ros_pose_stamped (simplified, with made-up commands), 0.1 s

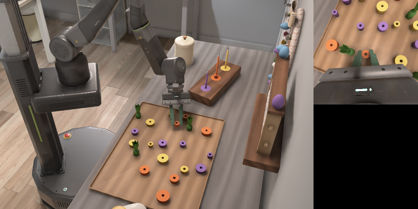R 469 -363 36, -7 -57 -82, -99 11 0, 23. Base. Camera 229 -1293 934, 13 76 -64, 98 -18 -1
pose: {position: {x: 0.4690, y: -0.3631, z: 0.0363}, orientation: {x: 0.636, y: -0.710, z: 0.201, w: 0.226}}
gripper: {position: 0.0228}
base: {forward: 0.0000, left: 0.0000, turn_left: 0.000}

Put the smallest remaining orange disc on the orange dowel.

pose: {position: {x: 0.4744, y: -0.3571, z: 0.0725}, orientation: {x: 0.644, y: -0.703, z: 0.202, w: 0.224}}
gripper: {position: 0.0012}
base: {forward: -0.0001, left: 0.0001, turn_left: 0.000}
